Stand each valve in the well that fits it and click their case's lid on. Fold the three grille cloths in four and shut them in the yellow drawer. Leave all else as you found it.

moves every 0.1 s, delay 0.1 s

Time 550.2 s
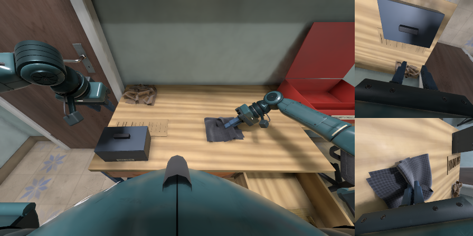C549 R562623341432573495427432494004e619567274 L439578326500592539400500499038e374532266 E500549

R498495500
R499494500500500499500
R503492501500500497500
R507490501500500495500
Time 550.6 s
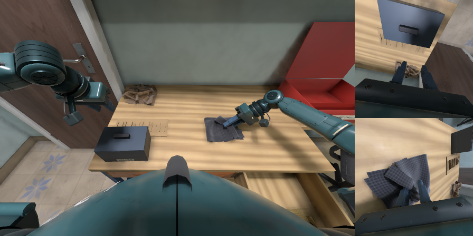C549 R561621341433574495426433494022e619565274 L439578326500592539400500499038e374532266 E500549

R509489501501500494500
R510489500501500494500
R510489500500500495500
R509489501500500495500
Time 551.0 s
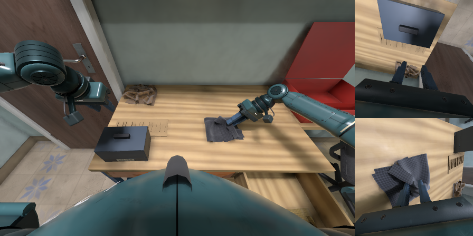C549 R565616341439579495421439494022e621562273 L439578326500592539400500499038e374532266 E500549

R506489501501500492500
R503490500501500488500
R500490500501500485500
R499490500501500483500
